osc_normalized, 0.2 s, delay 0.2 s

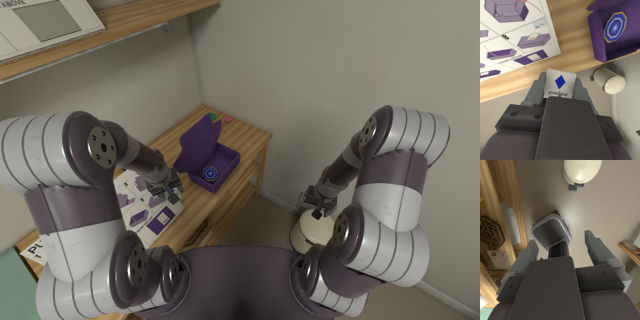R 310 -281 135, 0 0 -100, -33 -94 0, 94. L 340 249 214, 13 3 -99, 45 -89 3, 53. Base. Head 0 52. Camera 15 0 824, 62 0 -79, 0 -100 0

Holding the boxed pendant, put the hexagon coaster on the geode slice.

[0.000, -0.002, -0.001, 0.000, 0.000, 0.000, -1.00, 0.000, -0.003, 0.001, 0.000, 0.000, 0.000, 0.07, 0.145, -0.115, 0.167, 0.000, 0.000]
